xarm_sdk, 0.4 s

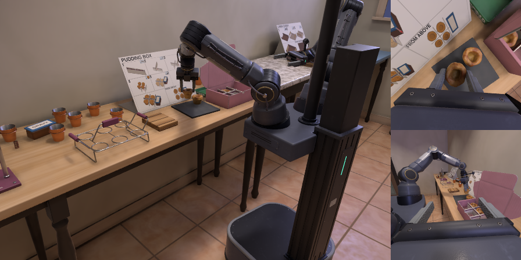R 338 -230 247, 19 98 -7, 98 -18 11, 110. L 547 244 104, 22 -18 -96, -61 -79 1, 50. Base. Camera -699 1095 598, 73 -53 -44, -58 -82 3
right.set_servo_cartesian([337.8, -230.3, 247.1, 122.1, -82.4, 137.2])
right.set_gripper_position(850)
left.set_servo_cartesian([546.7, 244.0, 104.4, 179.6, -16.1, -37.8])
left.set_gripper_position(389)
base.move(0.0, 0.0, 0.0)

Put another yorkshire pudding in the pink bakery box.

right.set_servo_cartesian([337.9, -230.8, 247.1, 122.2, -82.4, 137.0])
left.set_servo_cartesian([514.7, 164.2, 141.8, 179.8, -12.5, -37.4])
left.set_gripper_position(380)
